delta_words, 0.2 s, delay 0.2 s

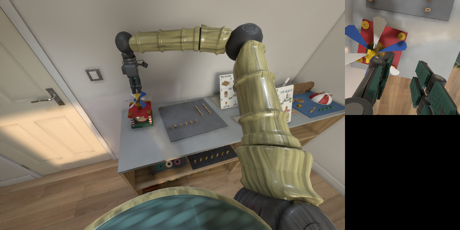R -211 342 606, 0 100 2, 18 2 -98, 40. Base. Head -21 42. Camera 1488, 0 68 74, 100 0 0

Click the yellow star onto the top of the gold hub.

R right 11 up 2 near 40 tipaway 0 B500500500
